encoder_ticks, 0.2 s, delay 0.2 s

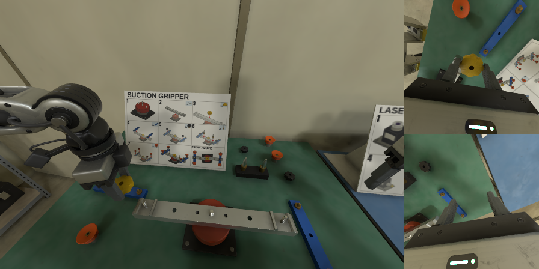R joints 79 90 -68 116 -85 101 -135, 331 -409 171, 0 0 -100, -31 -95 0, 70. L joints 119 65 -112 137 -79 85 -4, 297 226 150, 0 1 -100, 96 28 0, 51. Torso joints 417. Base. Head 5 38. Camera 126 8 453, 79 7 -61, 9 -100 0
2952,3069,1279,3372,1084,3195,513,70,3400,2793,775,3612,1150,3016,1997,51,417,0,0,2048,2109,2476

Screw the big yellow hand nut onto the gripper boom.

2952,3070,1279,3372,1085,3194,512,70,3412,2528,831,3556,1240,2941,2361,35,417,0,0,2048,2109,2475
